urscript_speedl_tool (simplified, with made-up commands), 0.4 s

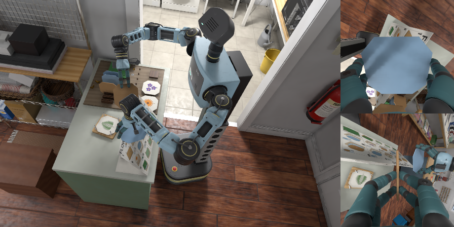R -153 922 786, 14 71 -69, 14 -71 -69, 0, tips 19 -6 131, 19 8 131, -19 8 131, -19 -7 130. L -97 989 556, 0 100 0, -93 0 -36, 112, tips 19 72 128, 19 -74 127, -19 -73 127, -19 73 128. Base. Camera 2142, 8 83 56, 100 -9 0

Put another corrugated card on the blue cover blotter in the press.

right: speedl(in_tool([0.000, -0.001, -0.001, 0.00, 0.00, 0.00]), a=5)
right: rq_move(255)
right: set_thumb([0.000, 0.000, 0.000])
right: set_index([0.000, 0.000, 0.000])
right: set_middle([0.000, 0.000, 0.000])
right: set_ring([0.000, 0.000, 0.000])
left: speedl(in_tool([-0.001, 0.000, 0.000, 0.00, 0.00, 0.00]), a=5)
left: rq_move(0)
left: set_thumb([0.000, 0.000, 0.000])
left: set_index([0.000, -0.003, 0.000])
left: set_middle([0.000, 0.000, 0.000])
left: set_ring([0.000, 0.003, -0.002])
set_base([-0.006, -0.040, -0.509])
